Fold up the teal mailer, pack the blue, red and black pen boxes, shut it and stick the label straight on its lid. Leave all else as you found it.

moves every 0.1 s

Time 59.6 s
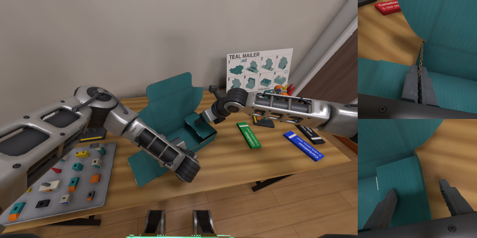C547 R526606348471586542582500557057e603547289 L478613323451550571582499557002e447549307 E500548

R496520497
R497521498499500499491
R499521499
R502520501499500499487
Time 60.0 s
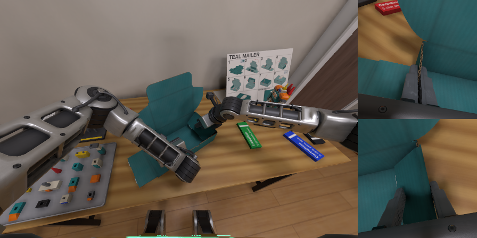C547 R525613348472586542583500556033e602551289 L478613323451550571582499557002e447549307 E500548

R504519502
R503519501499499500493e498504500
R505514502
R506508503498500499492
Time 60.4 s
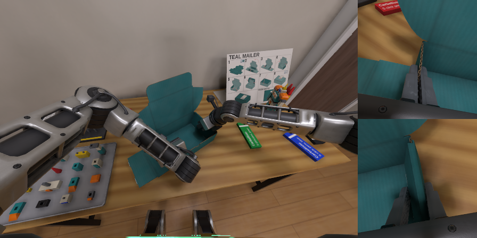C547 R526617349470586542582500557022e602552289 L478613323451550571582499557002e447549307 E500548

R507504503
R506501504499500499490
R504499506500500499490
R500498508
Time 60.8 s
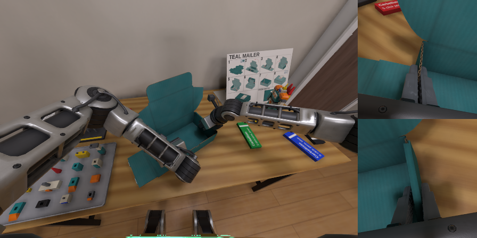C547 R527617349470586541582501557015e602552289 L478613323451550571582499557002e447549307 E500548

R500498508
hold
R502499505501501499496
R502499504501501499505
